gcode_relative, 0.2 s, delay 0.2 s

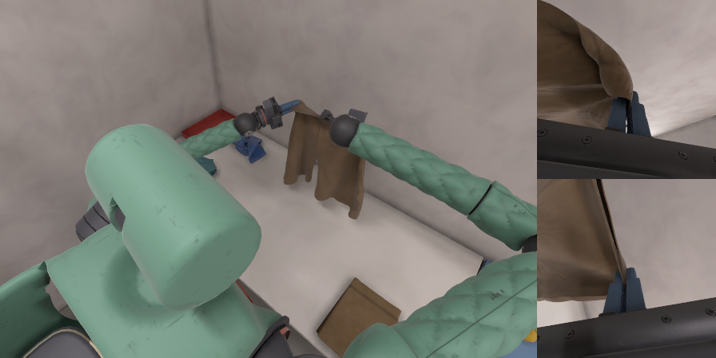R 807 71 536, 85 17 -50, 49 10 87, 3. L 817 328 510, 82 -51 24, -22 10 97, 4. Base. Camera 19 -218 1124, 52 45 -73, 65 -76 0

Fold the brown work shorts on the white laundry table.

T1 G91 G1 X0.0 Y0.0 Z0.0 A0.0 B0.0 C0.0 S0.0
T2 G91 G1 X1.4 Y1.3 Z0.6 A0.0 B0.2 C0.4 S2.1
